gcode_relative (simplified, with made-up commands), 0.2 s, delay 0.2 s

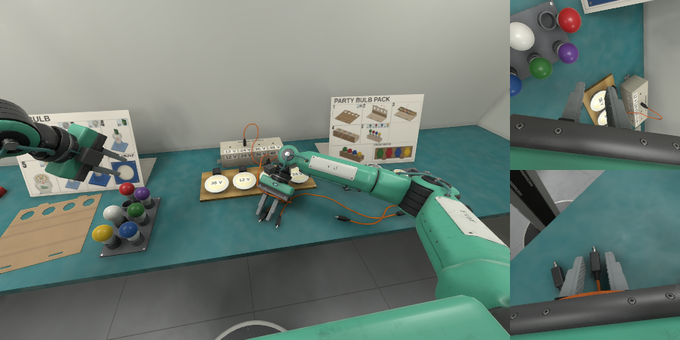R 479 -96 16, -54 49 -68, 67 74 1, 28. L 553 293 219, 49 -24 -84, 72 -43 55, 28. Base. Camera 137 -12 540, 73 -11 -68, -15 -99 0

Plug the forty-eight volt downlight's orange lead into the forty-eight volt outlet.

T1 G91 G1 X0.0 Y0.0 Z0.0 A0.0 B0.0 C0.0 S0.2
